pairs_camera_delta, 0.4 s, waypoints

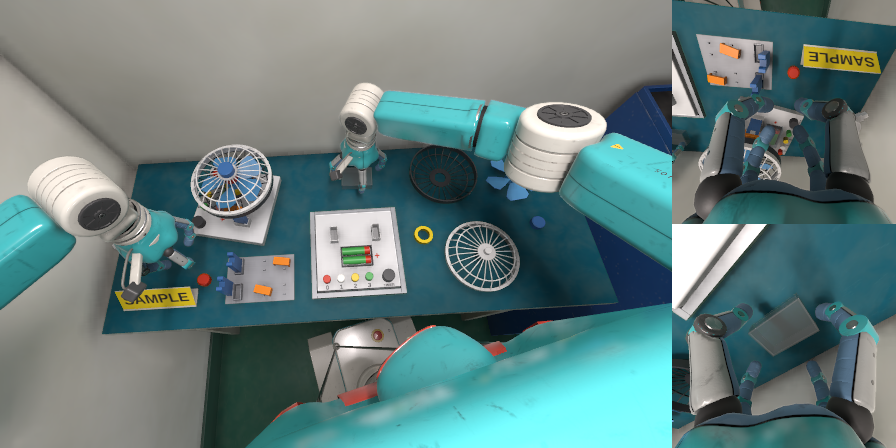R 52 -130 748, 2 33 94, -16 -93 33, 88, tips 0 -51 123, 51 0 123, 0 51 123, -51 0 123. L -279 50 539, 1 37 93, -60 75 -29, 35, tips 0 25 123, 24 0 124, 0 -24 123, -24 0 124. Base. Camera 694, -2 -38 -93

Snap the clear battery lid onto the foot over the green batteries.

R: position x=+0 y=+9 z=+22 rotation rx=+0.2 ry=+0.0 rz=+0.0 grip=+1 thumb thumb_x=+0 thumb_y=+0 thumb_z=+0 index index_x=+0 index_y=+0 index_z=+0 middle middle_x=+0 middle_y=+0 middle_z=+0 ring ring_x=+0 ring_y=+0 ring_z=+0 | L: position x=+0 y=+0 z=+0 grip=+1 thumb thumb_x=+0 thumb_y=+0 thumb_z=+1 index index_x=+0 index_y=+0 index_z=+0 middle middle_x=+0 middle_y=+0 middle_z=+0 ring ring_x=+0 ring_y=+0 ring_z=+0 | base forward=+0 left=+0 turn_left=+0.0
